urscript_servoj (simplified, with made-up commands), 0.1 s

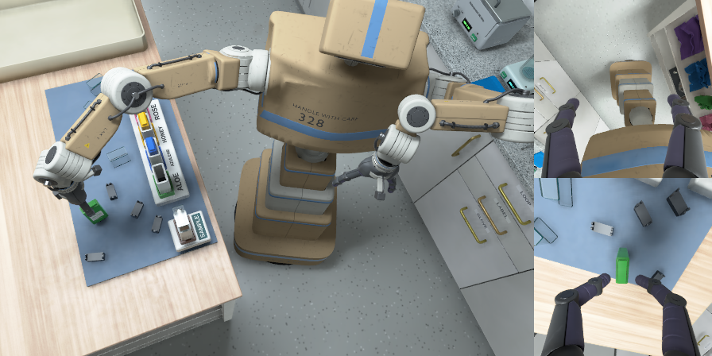R joints -54 128 8 53 -56 47 48, 354 -663 155, -1 0 -100, 75 66 0, 36, tips 0 -26 146, 0 26 147. L joints 139 10 -96 114 -70 43 -70, 271 85 311, 0 0 -100, 0 -100 0, 126, tips 0 75 146, 0 -74 147. Torso joints 541. Base. Camera 703 -227 1269, -40 5 -91, -9 99 10
right: servoj([-0.9497, 2.2312, 0.1444, 0.9166, -0.9830, 0.8216, 0.8393])
right: rq_move(183)
right: set_thumb([0.000, -0.026, 0.146])
right: set_index([0.000, 0.026, 0.147])
left: servoj([2.4191, 0.1703, -1.6797, 1.9969, -1.2131, 0.7562, -1.2185])
left: rq_move(0)
left: set_thumb([0.000, 0.075, 0.146])
left: set_index([0.000, -0.074, 0.147])
set_torso([0.541])
set_base([0.000, 0.000, 0.0000])

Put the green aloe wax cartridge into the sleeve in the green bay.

right: servoj([-0.9498, 2.2273, 0.1473, 0.9204, -0.9801, 0.8140, 0.8406])
right: rq_move(182)
right: set_thumb([0.000, -0.027, 0.146])
right: set_index([0.000, 0.026, 0.146])
left: servoj([2.4187, 0.1698, -1.6806, 1.9955, -1.2132, 0.7564, -1.2198])
